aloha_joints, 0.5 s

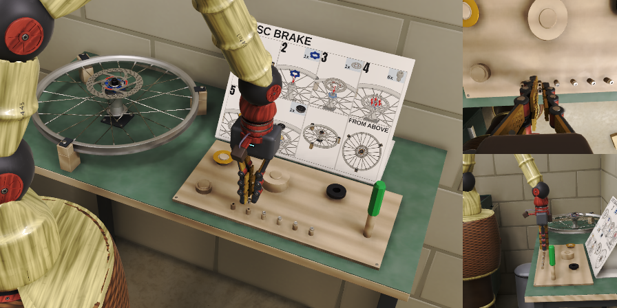R joints 47 18 37 97 0 28 -29, 377 -376 56, 0 0 -100, -31 -95 0, 7. Torso joints 251. Base. Camera -619 -385 969, 78 4 -63, 9 -99 4
[0.828, 0.308, 0.654, 1.688, 0.001, 0.488, -0.508, 0.05, 0.251, 0.000, 0.000, 0.000]

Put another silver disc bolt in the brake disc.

[0.806, 0.283, 0.642, 1.699, 0.000, 0.513, -0.460, 0.00, 0.251, 0.000, 0.000, 0.000]
